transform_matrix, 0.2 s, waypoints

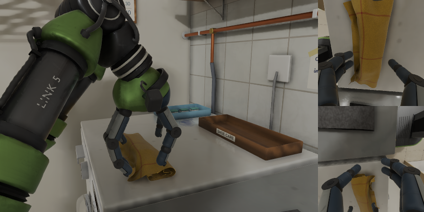R 471 125 86, 0 0 -100, -100 1 0, 45, tips 0 -32 146, 12 31 147, -12 31 147. L 527 329 60, 0 0 -100, 100 2 0, 79, tips 0 48 146, 12 -48 147, -12 -47 146. Base. Camera 363 -229 257, 35 91 -21, 93 -36 -1
right matrix: -0.006 -1.000 -0.005 0.471 -1.000 0.006 0.001 0.125 -0.001 0.005 -1.000 0.086; gripper: 0.045; thumb: 0.000 -0.032 0.146; index: 0.012 0.031 0.147; middle: -0.012 0.031 0.147
left matrix: -0.020 1.000 0.000 0.527 1.000 0.020 -0.003 0.329 -0.003 0.000 -1.000 0.060; gripper: 0.079; thumb: 0.000 0.048 0.146; index: 0.012 -0.048 0.147; middle: -0.012 -0.047 0.146
base: 0.000 0.000 0.000

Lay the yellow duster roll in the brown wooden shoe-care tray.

right matrix: -0.006 -1.000 -0.006 0.471 -1.000 0.006 0.001 0.125 -0.001 0.006 -1.000 0.086; thumb: 0.000 -0.031 0.146; index: 0.012 0.030 0.147; middle: -0.012 0.032 0.147
left matrix: -0.021 1.000 0.001 0.527 1.000 0.021 -0.003 0.329 -0.003 0.001 -1.000 0.035; gripper: 0.080; thumb: 0.000 0.049 0.146; middle: -0.012 -0.048 0.146
